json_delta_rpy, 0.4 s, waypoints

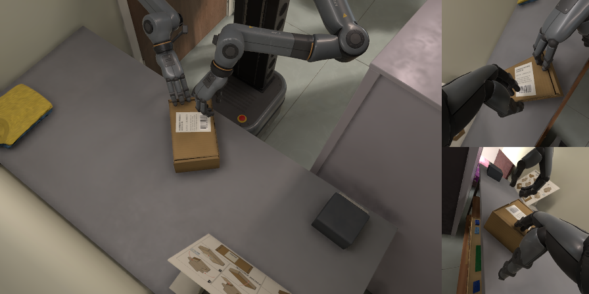R 487 51 84, 7 17 -98, 56 81 18, 96, tips 17 -13 122, 29 106 123, 6 107 124, -18 107 121. L 508 205 156, -10 21 -97, -92 36 18, 24, tips 17 -26 123, 25 -67 125, 6 -67 125, -14 -67 121. Base. Camera 1022 601 1146, -37 -26 -89, -59 81 1

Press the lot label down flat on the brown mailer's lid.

{"right": {"position": {"x": 0.0, "y": -0.4, "z": -5.5}, "rotation": {"roll": -0.5, "pitch": 0.6, "yaw": 0.0}, "thumb": {"thumb_x": -0.5, "thumb_y": 0.7, "thumb_z": 0.2}, "index": {"index_x": 0.2, "index_y": -0.8, "index_z": 0.1}, "middle": {"middle_x": 0.0, "middle_y": -1.4, "middle_z": 0.8}, "ring": {"ring_x": -0.2, "ring_y": 0.1, "ring_z": -0.6}}, "left": {"position": {"x": -3.1, "y": 0.0, "z": -1.7}, "rotation": {"roll": -7.8, "pitch": 11.1, "yaw": 0.0}, "thumb": {"thumb_x": -0.1, "thumb_y": 0.5, "thumb_z": 0.0}, "index": {"index_x": -0.1, "index_y": 0.6, "index_z": 0.0}, "middle": {"middle_x": 0.0, "middle_y": 0.6, "middle_z": 0.0}, "ring": {"ring_x": 0.2, "ring_y": 0.3, "ring_z": 0.2}}}
